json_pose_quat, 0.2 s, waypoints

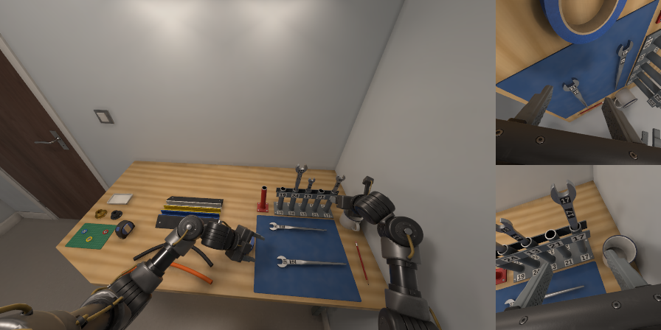R 652 -309 214, 70 -2 -71, -3 -100 0, 80. L 466 25 99, 24 -63 -74, 78 -32 53, 74. Base. Camera 135 12 788, 76 11 -64, 14 -99 0
{"right": {"position": [0.652, -0.309, 0.214], "rotation": [0.005, 0.925, -0.012, 0.379], "gripper": 0.080}, "left": {"position": [0.466, 0.025, 0.099], "rotation": [0.360, 0.812, 0.457, -0.053], "gripper": 0.074}, "base": [0.000, 0.000, 0.000]}

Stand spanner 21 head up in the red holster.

{"right": {"rotation": [0.004, 0.925, -0.012, 0.379]}, "left": {"position": [0.469, -0.029, 0.089], "rotation": [0.331, 0.761, 0.545, -0.119], "gripper": 0.065}}
